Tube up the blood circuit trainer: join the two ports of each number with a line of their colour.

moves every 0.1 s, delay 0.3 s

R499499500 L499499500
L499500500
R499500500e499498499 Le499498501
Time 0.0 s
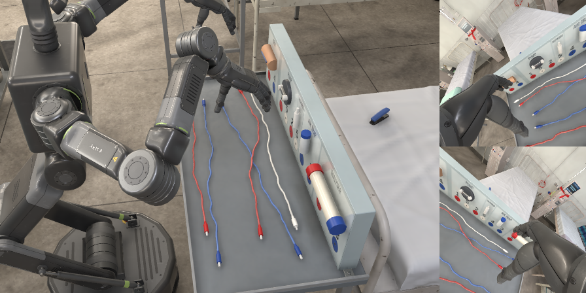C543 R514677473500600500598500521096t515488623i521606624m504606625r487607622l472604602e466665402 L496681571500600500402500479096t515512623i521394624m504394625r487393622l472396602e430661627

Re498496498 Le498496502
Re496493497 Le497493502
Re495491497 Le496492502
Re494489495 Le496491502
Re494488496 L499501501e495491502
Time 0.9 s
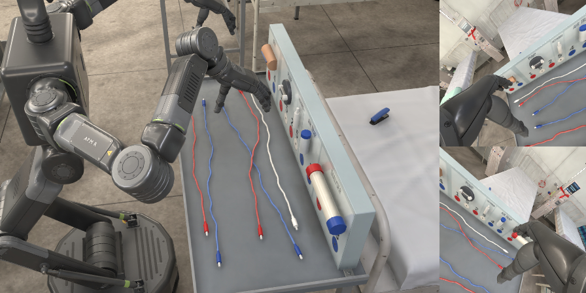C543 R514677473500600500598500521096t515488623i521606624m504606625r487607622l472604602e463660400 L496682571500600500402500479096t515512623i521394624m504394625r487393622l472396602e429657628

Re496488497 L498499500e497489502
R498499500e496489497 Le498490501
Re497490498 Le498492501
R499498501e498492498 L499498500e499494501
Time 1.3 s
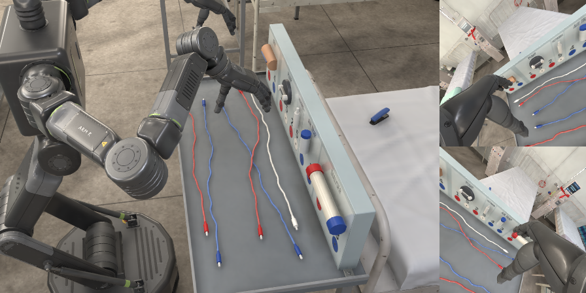C543 R514677473500600500598500521096t515488623i521606624m504606625r487607622l472604602e461654398 L496682571500600500402500479096t515512623i521394624m504394625r487393622l472396602e427651629

R499499501e499495499 Le500496501
hold
hold
hold
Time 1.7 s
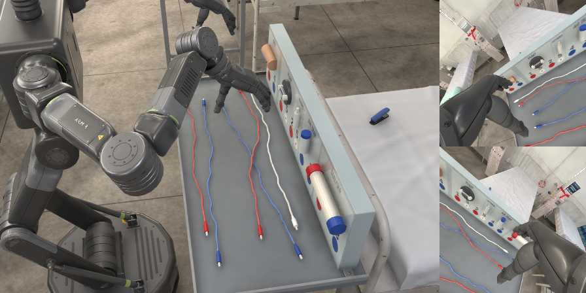C543 R514677473500600500598500521096t515488623i521606624m504606625r487607622l472604602e460650397 L496681571500600500402500479096t515512623i521394624m504394625r487393622l472396602e426648629

hold
hold
B503498499
B512491494
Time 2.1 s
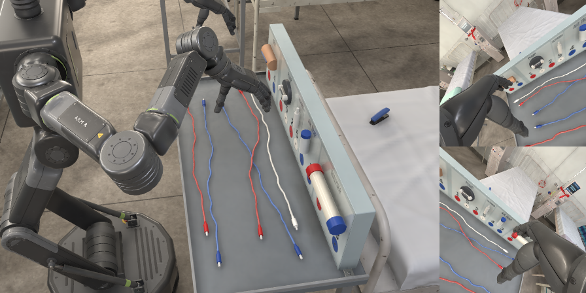C543 R514677473500600500598500521096t515488623i521606624m504606625r487607622l472604602e460650397 L496681571500600500402500479096t515512623i521394624m504394625r487393622l472396602e426648629

B525482488
B537473483
B542469481
B541470481
B532477485
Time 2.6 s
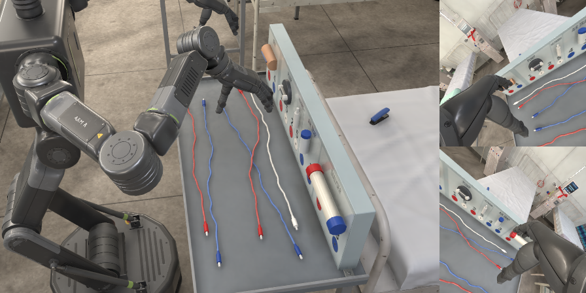C543 R516676470501600500598500520096t515488623i521606624m504606625r487607622l472604602e463650394 L500681568501600499402501480096t515512623i521394624m504394625r487393622l472396602e433647626

B519487492
hold
hold
hold
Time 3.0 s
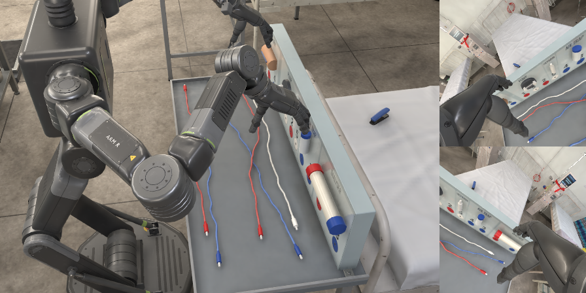C543 R537678452499600501599501515096t515488623i521606624m504606625r487607622l472604602e475650382 L526682551499600500401499485096t515512623i521394624m504394625r487393622l472396602e457647615

hold
hold
hold
hold
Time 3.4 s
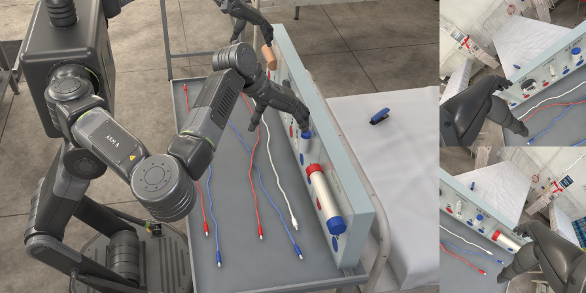C543 R534676453501600500599499515096t515488623i521606624m504606625r487607622l472604602e477649381 L523681552501600500401501486096t515512623i521394624m504394625r487393622l472396602e458647615

hold
hold
hold
hold
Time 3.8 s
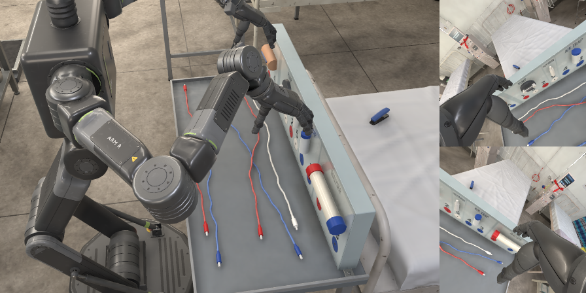C543 R537677452499600500599501514096t515488623i521606624m504606625r487607622l472604602e477650381 L526682551500600500401500486096t515512623i521394624m504394625r487393622l472396602e459647614

Lm500501500
Li498500500m500515500r500508501l500501501
Li496500500m500547485r500538496l502520507
Li495500500m501555465r502563471l505552499
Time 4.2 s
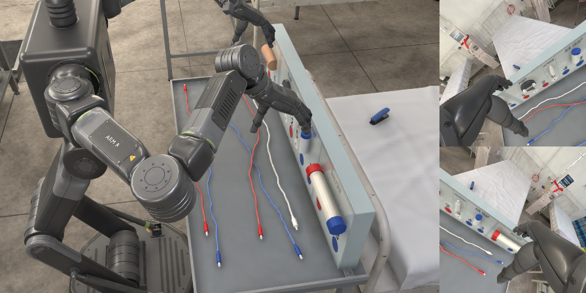C543 R536677453500600500599500514096t515488623i521606624m504606625r487607622l472604602e477650381 L525681551500600500401500486096t515512623i521394624m504394625r487393622l472396602e459647614

Lm502543453r502554450l507563471
Li498500500m502518464r503528451l505543452
Ll502514460
Lm501501494l500500484
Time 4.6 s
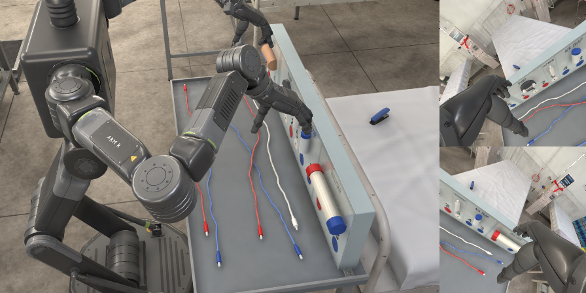C543 R536677452500600500599500514096t515488623i521606624m504606625r487607622l472604602e477650381 L525681551500600500401500486081t515512623i517394624m504438611r487432616l474419609e459647614

Lr500499497l501500498
Rm500499500 Lr500500498l501500498
Ri498500500m500485500r500492501l500499501 Lr500500499
Ri496500500m500453485r500462496l502480507
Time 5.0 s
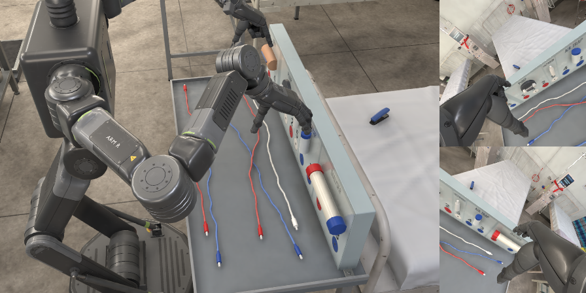C543 R536677452500600500599500514096t515488623i521606624m504606625r487607622l472604602e477650381 L525681551500600500401500486072t515512623i516395624m506456575r490460568l478461562e459647614

Ri495500500m501445465r502437471l505448498
Rm502457453r502446450l507437471 Ll500500499
Ri498500500m502481464r502472451l505458452
Rr501495472
